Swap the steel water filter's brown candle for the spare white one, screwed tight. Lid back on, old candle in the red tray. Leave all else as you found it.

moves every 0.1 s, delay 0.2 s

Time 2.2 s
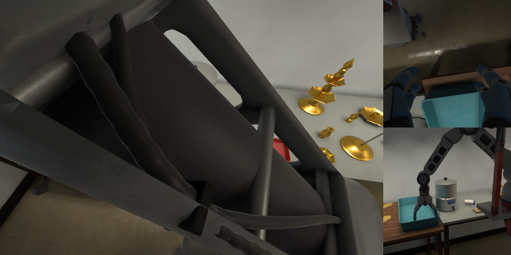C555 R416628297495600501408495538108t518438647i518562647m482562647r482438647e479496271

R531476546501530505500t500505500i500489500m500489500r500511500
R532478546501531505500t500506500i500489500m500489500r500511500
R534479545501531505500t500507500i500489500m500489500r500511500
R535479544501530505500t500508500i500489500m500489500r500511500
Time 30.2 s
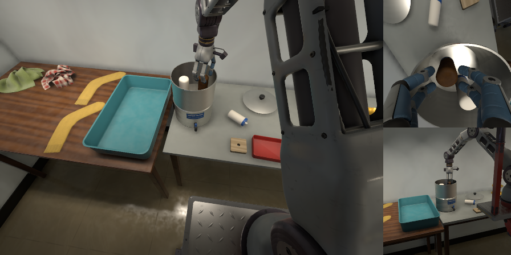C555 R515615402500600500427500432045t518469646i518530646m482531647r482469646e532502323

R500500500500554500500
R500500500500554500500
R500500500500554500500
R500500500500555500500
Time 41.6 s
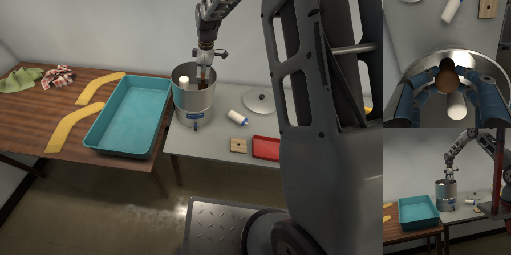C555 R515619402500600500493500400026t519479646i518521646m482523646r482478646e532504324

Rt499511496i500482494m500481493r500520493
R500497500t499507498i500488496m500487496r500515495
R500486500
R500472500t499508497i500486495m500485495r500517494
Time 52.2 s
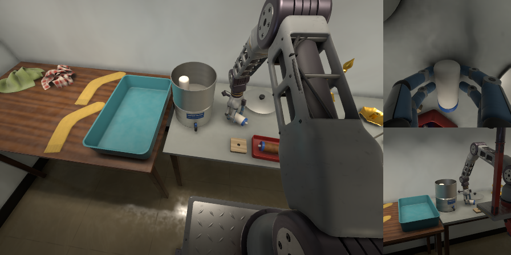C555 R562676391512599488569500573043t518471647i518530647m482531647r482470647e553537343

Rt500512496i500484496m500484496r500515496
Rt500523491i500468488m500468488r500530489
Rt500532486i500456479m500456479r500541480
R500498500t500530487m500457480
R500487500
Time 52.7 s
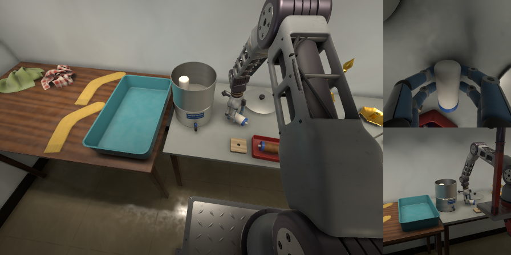C555 R562676391512599488569500573039t518474646i518529647m482530646r482473646e553537343

R501475498499498500500r500539482
R505468490497489498500
R509468481495479497500
R509471475493471496500
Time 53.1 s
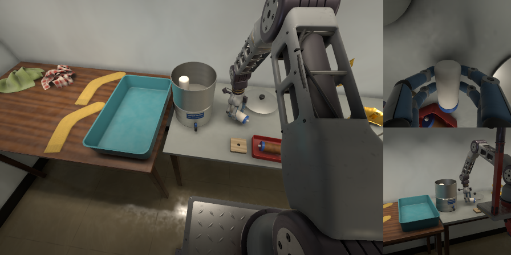C555 R564665388515598487560501580039t518474646i518529646m482530646r482473646e552529341

R507477472491467496500
R504481473489465496500
R502484474488465496500
R500486476488466496500
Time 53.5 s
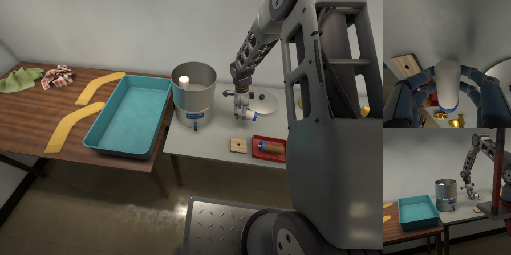C555 R567657378526596485522509597039t518474646i518529646m482530646r482473646e550517335

R499487477487466496500
R498489479486466496500
R497490480485467496500
R496491481484468495500
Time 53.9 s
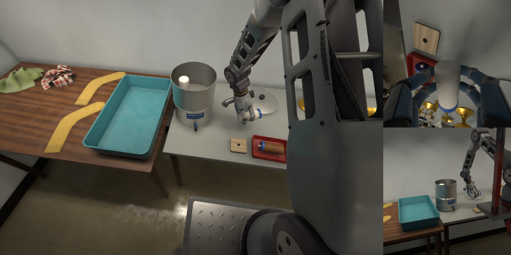C555 R567650367540590484466530589039t518474646i518529646m482530646r482473646e545511331

R496492483484468495500
R496494485483468495500
R495494485482469495500
R495495486481470495500
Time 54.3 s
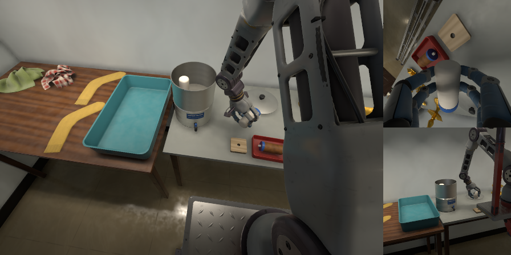C555 R566647360553583485433552553039t518474646i518529646m482530646r482473646e538509329

R496495487481470494500
R496497489480470493500
R496497490480471492500
R496497491479472492500
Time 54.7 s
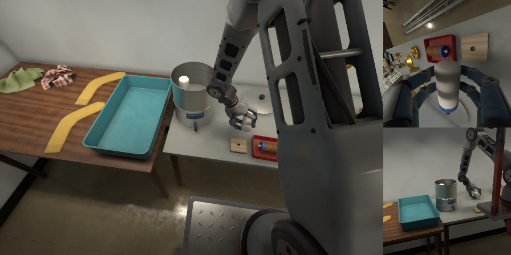C555 R564645354566574489426567502039t518474646i518529646m482530646r482473646e531509328

R496497491478473491500
R496498492477474490500
R496499493476475489500
R496499494476476488500
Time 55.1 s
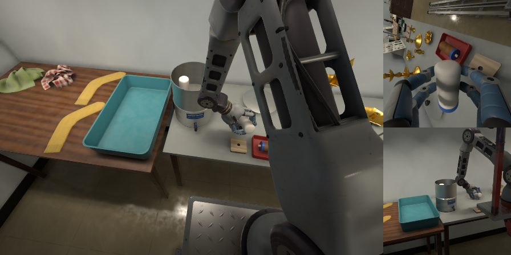C555 R563644351577564495441568457039t518474646i518529646m482530646r482473646e523513328

R496500495476476487500
R497500495475478485500
R497500495475479484500
R497500496475481483500
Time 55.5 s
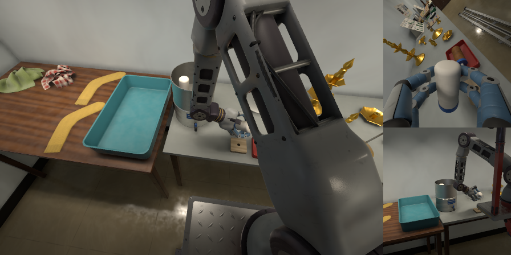C555 R562643349589545505480549415039t518474646i518529646m482530646r482473646e514521329

R497500495475483482500
R498500496476485483500
R498500496479488484500
R498500497485491487500
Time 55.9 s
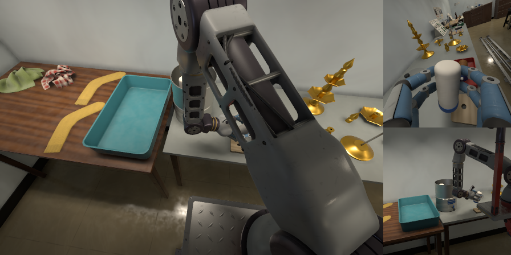C555 R561643348595527514509519402039t518474646i518529646m482530646r482473646e505531331

R499500498490494491500
R499500498495497495500
hold
R500500500
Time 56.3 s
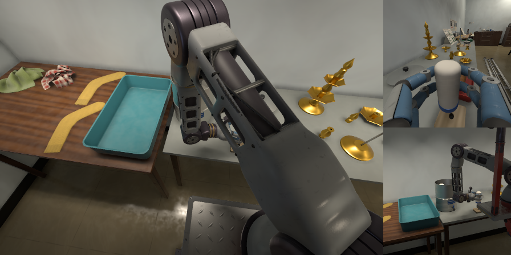C555 R561642347597516520520500402039t518474646i518529646m482530646r482473646e501537331

hold
R500501500
R500510499499500500500
R500520499
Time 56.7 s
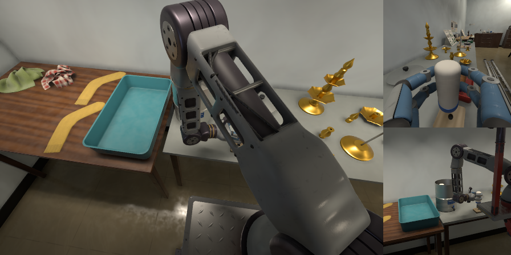C555 R561643347597516520520500402039t518474646i518529646m482530646r482473646e501538331

R500525499
R499525498499500501500t500528488i500457478
R499521499
R500516500
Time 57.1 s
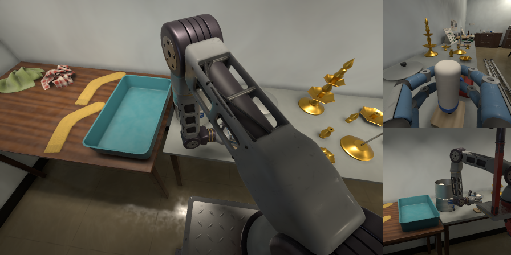C555 R560654346597517519520499402039t518474646i518529646m482530646r482473646e500547333

R500513500
R500511500
R500509500
R500508500
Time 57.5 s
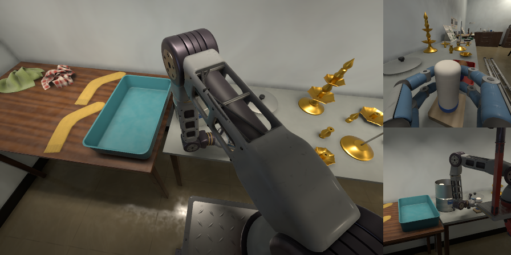C555 R560659346597517519520499402039t518474646i518529646m482530646r482473646e499553334

R500505500
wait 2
Rt500515496i500477493m500477493r500521494
R500501500t500499500i500499500m500499500r500501500
Ri500501500m500501500r500499500
R500500500
Rt500500499
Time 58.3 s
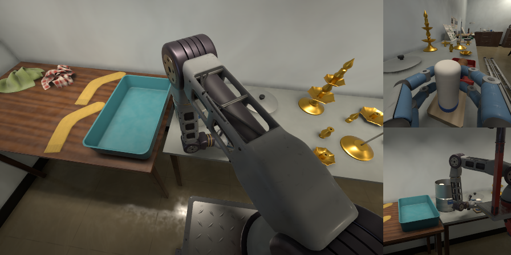C555 R560660346597517519520499402043t518472646i518531647m482532646r482471646e499555335

R499498499t500499500i500500499m500500499r500499500
R496489499t500495500i500504500m500504500r500496500
R492479498500501501500t500490500i500508500m500509500r500491500
R489473498500503504500t500490500i500509500r500491500
R489473499499506509500t500494500i500505500m500505500
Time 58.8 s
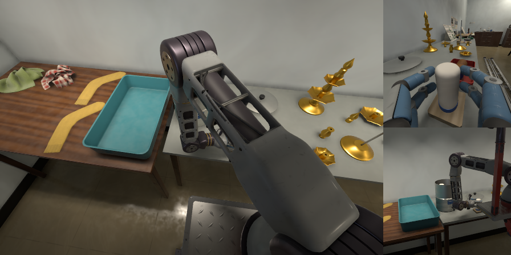C555 R558655346597519518519499402055t518465646i518536647m482537646r482465646e498550333

R493478500498512517500m500501500r500497500
R497484502498516525500m500499500
R500488504498517530500
R502490504499517531500
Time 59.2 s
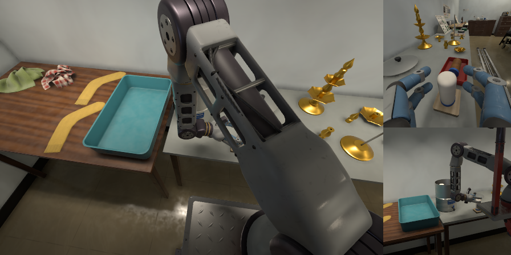C555 R555647345589546501501500400062t518461646i518539646m482540646r482461646e505528329

R504490504500517532500
R505490503502516532500
R506490502505515532500
R508490500507516531500
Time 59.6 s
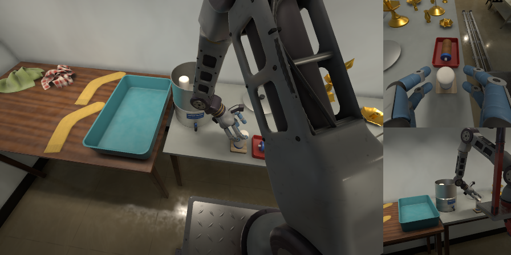C555 R555644346556581484477496403062t518461646i518539646m482539646r482461646e526506324

R510491499509517530500
R511492498511517528500
R512493497512517522500
R512494497511516515500
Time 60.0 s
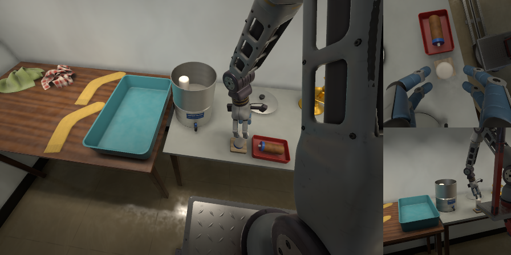C555 R558640346514598489455497411062t518461646i518539646m482539646r482461646e547493316

R510496497509513510500
R507497497506509506500
R504499498503505503500
hold
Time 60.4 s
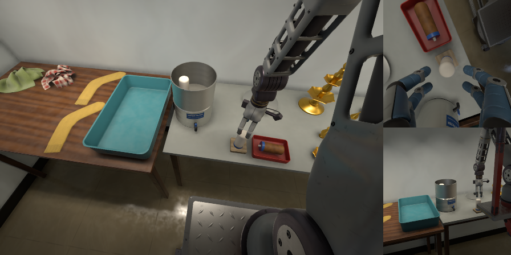C555 R562639345500600500441500419062t518461646i518539646m482539646r482461646e557488310

hold
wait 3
R499500500
hold
hold
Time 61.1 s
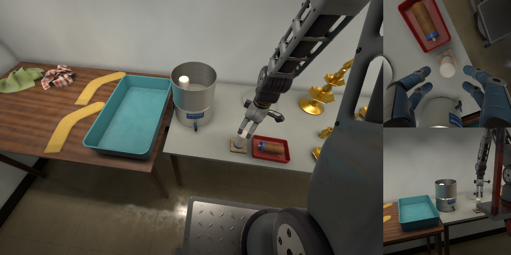C555 R562639345500600500440500420062t518461646i518539646m482539646r482461646e558488310

hold
R498511500t500503500i500497500m500497500r500503500
R497522500500499500500t500505500i500495500m500495500r500505500
R497527500
R498524500t500505500i500495500m500495500r500505500
